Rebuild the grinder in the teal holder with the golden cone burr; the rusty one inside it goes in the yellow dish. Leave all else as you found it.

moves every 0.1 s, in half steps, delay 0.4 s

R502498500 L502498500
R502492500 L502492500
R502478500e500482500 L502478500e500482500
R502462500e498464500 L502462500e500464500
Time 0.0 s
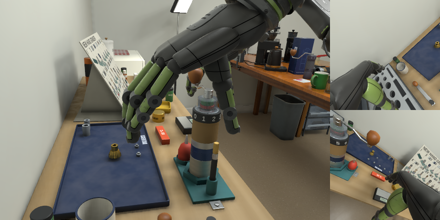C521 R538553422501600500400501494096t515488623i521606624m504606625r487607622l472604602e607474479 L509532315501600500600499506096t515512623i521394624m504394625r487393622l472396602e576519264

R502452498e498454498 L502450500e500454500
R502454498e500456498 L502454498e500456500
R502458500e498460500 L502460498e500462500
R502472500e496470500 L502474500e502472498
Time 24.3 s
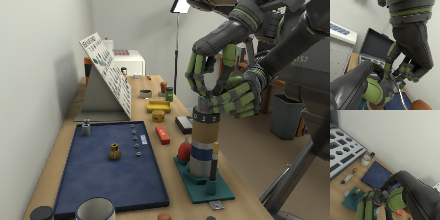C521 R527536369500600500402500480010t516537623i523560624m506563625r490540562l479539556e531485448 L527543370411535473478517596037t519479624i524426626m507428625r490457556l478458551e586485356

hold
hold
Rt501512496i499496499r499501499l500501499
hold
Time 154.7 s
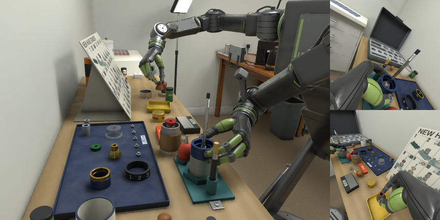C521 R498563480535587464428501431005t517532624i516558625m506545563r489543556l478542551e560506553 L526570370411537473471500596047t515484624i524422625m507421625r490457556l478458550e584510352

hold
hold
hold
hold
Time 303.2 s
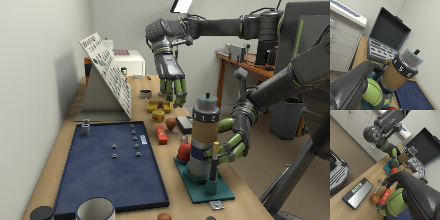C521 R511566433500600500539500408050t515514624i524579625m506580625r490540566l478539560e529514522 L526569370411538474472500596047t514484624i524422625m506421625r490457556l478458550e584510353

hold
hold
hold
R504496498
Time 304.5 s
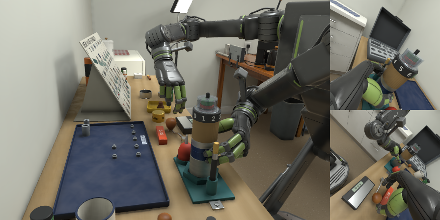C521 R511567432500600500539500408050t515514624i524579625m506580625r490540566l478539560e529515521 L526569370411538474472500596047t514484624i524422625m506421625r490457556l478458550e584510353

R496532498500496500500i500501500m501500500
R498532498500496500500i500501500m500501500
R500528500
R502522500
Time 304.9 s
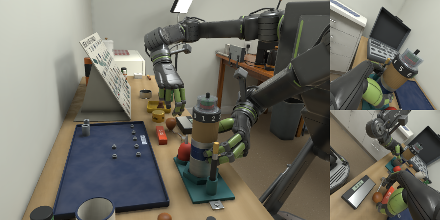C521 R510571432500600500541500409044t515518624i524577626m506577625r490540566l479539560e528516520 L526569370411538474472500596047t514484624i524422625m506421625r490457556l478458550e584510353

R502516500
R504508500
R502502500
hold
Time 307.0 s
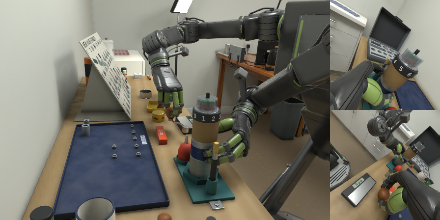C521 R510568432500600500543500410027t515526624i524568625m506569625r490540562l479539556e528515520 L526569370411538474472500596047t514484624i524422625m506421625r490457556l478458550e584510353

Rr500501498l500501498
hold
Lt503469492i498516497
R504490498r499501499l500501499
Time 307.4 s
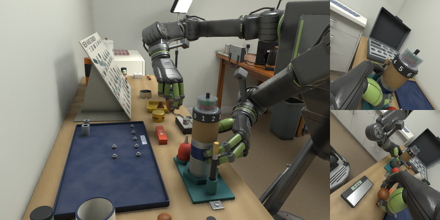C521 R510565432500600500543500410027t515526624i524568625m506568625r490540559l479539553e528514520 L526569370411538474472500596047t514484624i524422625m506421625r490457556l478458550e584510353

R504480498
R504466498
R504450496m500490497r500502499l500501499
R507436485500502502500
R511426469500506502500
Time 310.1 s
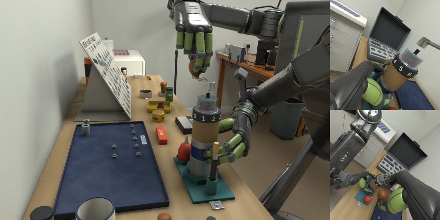C521 R521528391500600500520500402027t515526624i524567625m506568625r490543556l478542551e520496487 L526569370411538474472500596047t515484624i523422625m506421625r490457556l478458550e583510353

R502504502500504500500
R502504502500506500500
R504504500
R504500500500502502500
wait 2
R502498500
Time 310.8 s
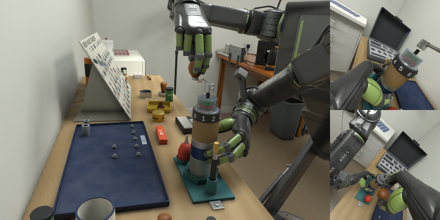C521 R521529392500600500517500401027t515526624i524567625m506568625r490543556l478542551e520496488 L526569370411538474472500596047t515484624i523422625m506421625r490457556l478458550e583510353

hold
R504498500
hold
R504500500
R504504500
R504506500
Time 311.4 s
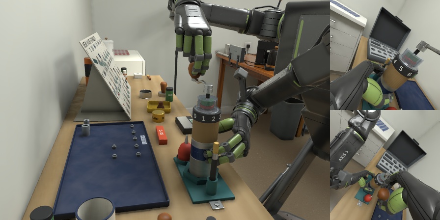C521 R521529392500600500517500401027t515526624i524567625m506568625r490543556l478542551e520496488 L526569370411538474472500596047t515484624i523422625m506421625r490457556l478458550e583510353

R502506500 Lt501469492
R502504500
R502504500
hold
hold
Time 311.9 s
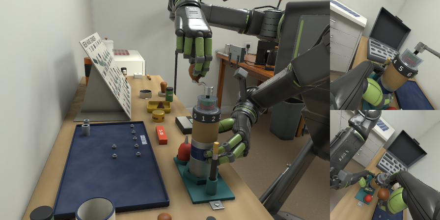C521 R522530392500600500517500401027t515526624i524567625m506568625r490543556l478542551e519497488 L526569370411538474472500596047t515484624i523422625m506421625r490457556l478458550e583510353

hold
Rt501510498i499494499m500495498
Rt501500500i500499500m500499500
Rt500498500i500502500m500502500
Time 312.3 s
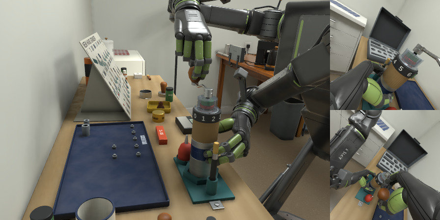C521 R521532392500600500517500401027t515526624i524567625m506568625r490543556l478542551e519497488 L526569370411538474472500596047t514484624i523422625m506421625r490457556l478458550e583510353

Rt500497500i500504500m500504500
Rt500492500i500510500m500510500r500499502l500499501
R504498500t500491500r500500504l501497503
Rt500495500m500505500r500499504l500499504
Ri499502500r500497504l501498504
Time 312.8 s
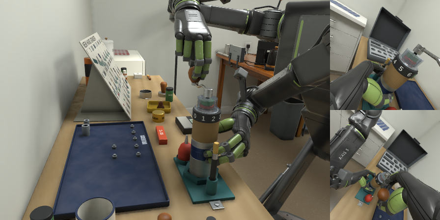C521 R521532392500600500517500401033t515523624i524570625m506571625r490543556l478542551e519497488 L526569370411538474472500596047t514484624i523422625m506421625r490457556l478458550e583510353

Rr500498504l501499505
Rr500498503
Rr500500502l500501503
Rr500500502l500500502
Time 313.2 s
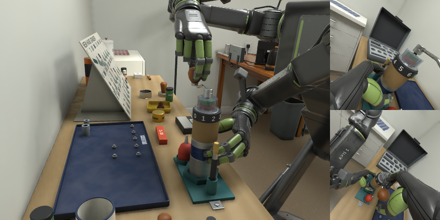C521 R521532392500600500517500401048t515515624i524578625m506579625r490542560l478540554e519497488 L526569370411538474472500596047t514484624i523422625m506421625r490457556l478458550e583510353

R502494502
R502490502r500500502
R504480500
R504466496
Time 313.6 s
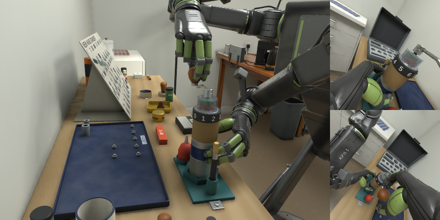C521 R521532392500600500517500401048t515515624i524579625m506579625r490540564l479539559e519497488 L526569370411538474472500596047t514484624i523422625m506421625r490457556l478458550e583510353

R506462481
R510470459
R512482439e504480439
R513492428
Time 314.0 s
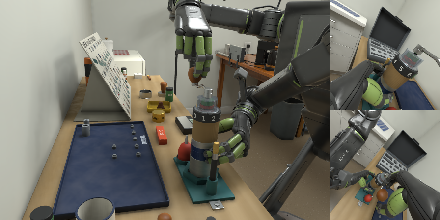C521 R521528391499600500517500401048t515515624i524579625m506579625r490540566l479539560e520495488 L526569370411538474472500596047t514484624i523422625m506421625r490457556l478458550e583510353

R514496432
R513498445
R510498459
R507498473
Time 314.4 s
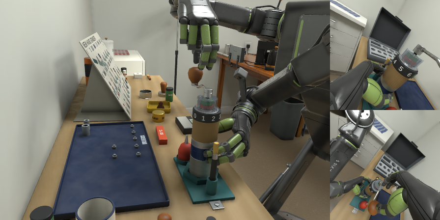C521 R523524380500600501517501401048t515515624i524579625m506579625r490540566l479539560e520492476 L526569370411538474472500596047t514484624i523422625m506421625r490457556l478458550e583510353

R505498485
R503498494
hold
hold
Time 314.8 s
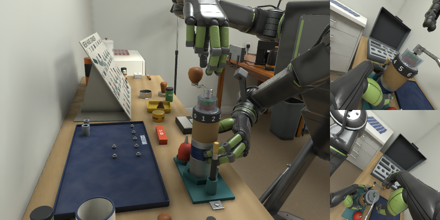C521 R525524370500600501517501401048t515515624i524579625m506579625r490540566l479539560e522491466 L526569370411538474472500596047t514484624i523422625m506421625r490457556l478458550e583510353

hold
Rt504502501i500504500m500501500
Rt529517498i501519498m500511502r500500505l500500501
Rt549539486i502540491m500535500r499507531l500500514
Rt546558468i503552478m499556489r494547553l492522540
Rt517565457i502539478m498557477r494592532l482565536
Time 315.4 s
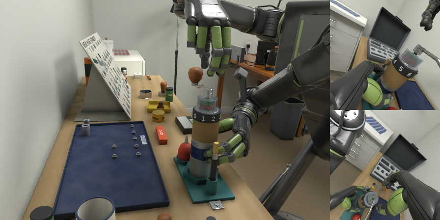C521 R525524369500600500517500401049t516516624i524580625m506579625r490540566l479539560e522491466 L526569370411538474472500596047t514484624i523422625m506421625r490457556l478458550e583510353

Rt490551464i501521483m498536478r494589499l481576511
Rt485528480i500508491l487555486
Rt491508495i499500500m500503497r499514491
Rt498493506i493478518m499480514r500494504l498504496
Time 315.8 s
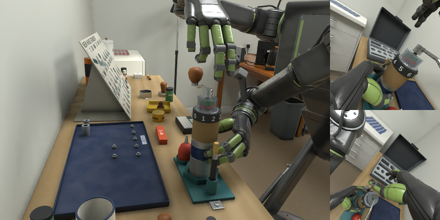C521 R525524369500600500517500401046t574575594i527634607m505638616r487589622l471564603e522491466 L526569370411538474472500596047t514484624i523422625m506421625r490457556l478458550e583510353

Rt494478513i490444529m499427519r502456517l502480511
Rt483465511i493421521m501400484r505415496l513439509
Rt471457500i498433505m503424454r506418459l518428482
Rt473465493m502469456r505454447l513449458
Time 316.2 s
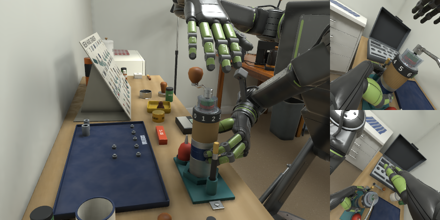C521 R525524369500600500517500401026t558600578i524635606m504646609r483636606l458619589e522491466 L526569370411538474472500596047t514484624i523422625m506421625r490457556l478458550e583510353

Rt483479494i501487497l509483465
Rt491490497i500497499m500499494
Rt498498499l501500495
R502500502t497498499i500498500
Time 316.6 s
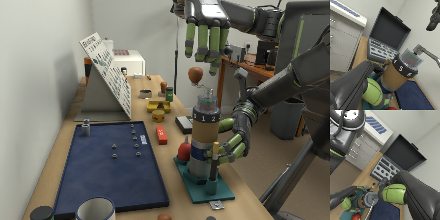C521 R525524369499600500517500401000t531555585i517552625m506544581r490541577l475541576e522491466 L526569370411538474472500596047t514484624i523422625m506421625r490457556l478458550e583510353

R502506502
R502514500
R502520500
R504524502
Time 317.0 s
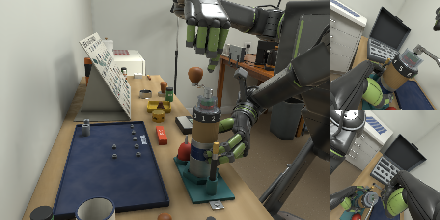C521 R525524369499600500517500401000t523546581i517548624m506543575r490540566l478539560e522491466 L526569370411538474472500596047t514484624i523422625m506421625r490457556l478458550e583510353

R504522502
R502516500
R502512500
R502510502e500498498
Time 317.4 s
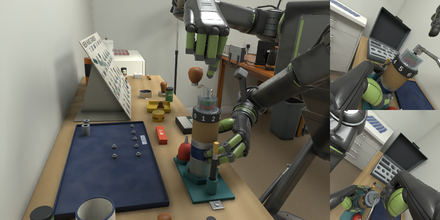C521 R525528369500600500517500401000t521544581i517548624m506543575r490540566l478539560e522494466 L526569370411538474472500596047t514484624i523422625m506421625r490457556l478458550e583510353

R502508502
R502506500
R502510500
R502514502
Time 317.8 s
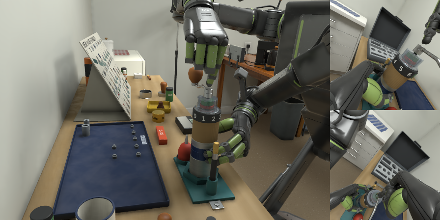C521 R525532369500600501517501401000t521544581i517548624m506543575r490540566l478539560e521495467 L526569370411538474472500596047t514484624i523422625m506421625r490457556l478458550e583510353

R502518502
R502522504
R500524504i499503501
R500526504i499504502
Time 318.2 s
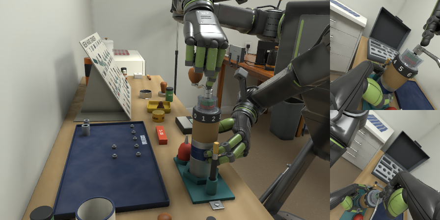C521 R525532369499600499517499401000t521544581i518545624m506543575r490540566l478539560e521495467 L526569370411538474472500596047t514484624i523422625m506421625r490457556l478458550e583510353

R500530504i499505502
R501530506i499506502
Ri499506502
R501530506
Ri499505502
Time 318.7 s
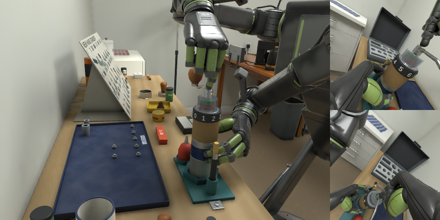C521 R525533368499600498517499401000t521544581i518544623m506543575r490540566l478539560e521496467 L526569370411538474472500596047t514484624i523422625m506421625r490457556l478458550e583510353

Ri498508503
R501524506i499507502 Lt501484497i500508499m500509498
R501514506i498508503 Lt500499500i500500501m500501500
R500496504 Lt500502500i500498500m500498500
R502474502i498508502 Lt500504500i500496500m500496500
R506444503 Lt500511500i500490500m500490500r500501502l500501501
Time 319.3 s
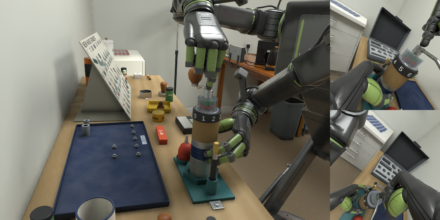C521 R525533369500600498517498401000t521544581i518544623m506543575r490540566l478539560e521496467 L526569370411538474472500596047t514484624i523422625m506421625r490457556l478458550e583510353

R515418511i500499500 Li500490500m500490500r500504504l501502505
R528420523i500501500e507454511 L506496501t500506500i500496500m500496500r500501505l500501504
R542436538i501496499 L510494503t500501500r500501503l501501505
R547456546i501496499 L518490504r500499504l501501504
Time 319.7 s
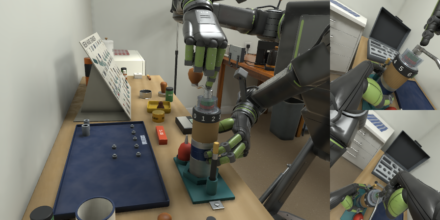C521 R525529369500600500517500401000t521544581i517552625m506543575r490540566l478539560e522493466 L526569370411538474472500596055t514488624i524418626m506417625r490457556l478458550e583510353

R542468542 L529486507l501501504
R533478533 L541478512t501499500r500500503
R524486522e499496512 L556472517r500500502e497468508
R515492511e501494508 L560470518e487444527
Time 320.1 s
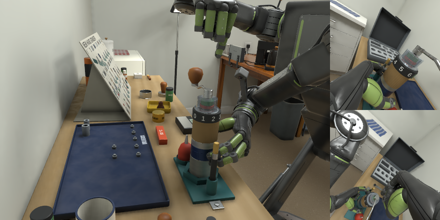C521 R532514376499600500517500401000t521544581i517548625m506543575r490540566l478539560e523485472 L528568370411538474472500596069t514496624i524411626m506411625r490459562l479460557e584509353

R509496505 L554472517r500501501e486438538
L541480512r500501501e489454535
L529486505e494470525
L516492502e497482512
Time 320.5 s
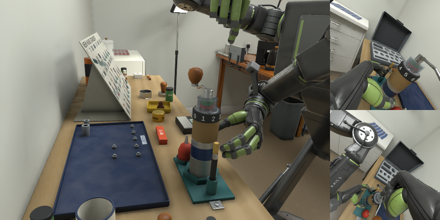C521 R537510381499600500517500401000t521544581i518548625m506543575r490540566l478539560e523483476 L537564373411538474472500596069t515495624i524411626m506411625r490459565l479461559e583503354

L508496501
L504498500
hold
hold
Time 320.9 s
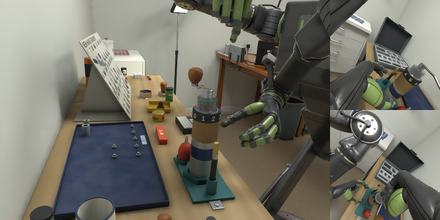C521 R538510382500600500517500401000t521544581i518548625m506543575r490540566l478539560e523483476 L545560375411537474472500596069t515495624i524411626m506411625r490460566l479461559e581495360

Rt500500502i499503501
Rt499498517i499517504m500501511
Rt497481538i501533504m499511532
Rt496458539i503545500m499539546l501500500
Rt496449522i505538496m501559535
Ri506526495m502548515
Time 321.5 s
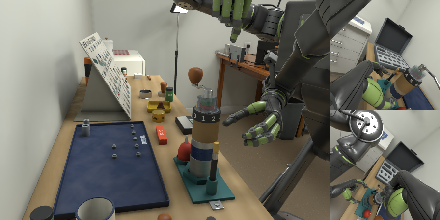C521 R538510382500600500517500401000t521544583i517550625m506543575r490540566l478539560e523483476 L545560375411537474472500596069t515495624i524411626m506411625r490460566l479461559e581495360

Rt499482499m501526502
hold
hold
Rt500499500
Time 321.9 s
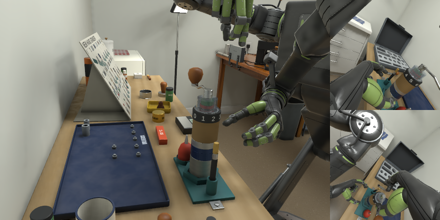C521 R538510382500600500517500401089t516495624i521599626m506598626r490540566l478539560e523483476 L545560375411537474472500596069t515495624i524411626m506411625r490460566l479461559e581495360

Rt500499500
hold
hold
hold
hold
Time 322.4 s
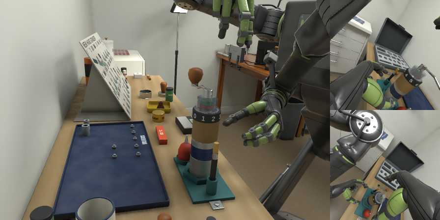C521 R538510382500600500517500401096t515488623i524603625m506606626r491540566l479539560e523483476 L545560375411537474472500596069t515495624i524411626m506411625r490460566l479461559e581495360

hold
hold
hold
hold
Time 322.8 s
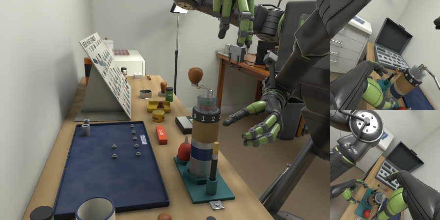C521 R538510382500600500517500401096t515488623i524603625m506606626r491540566l479539560e523483476 L545560375411537474472500596069t515495624i524411626m506411625r490460566l479461559e581495360

hold
hold
hold
hold
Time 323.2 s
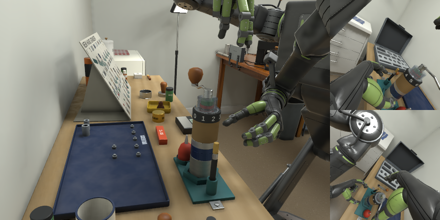C521 R538510382500600500517500401096t515488623i524603625m506606626r491540566l479539560e523483476 L545560375411537474472500596069t515495624i524411626m506411625r490460566l479461559e581495360

done
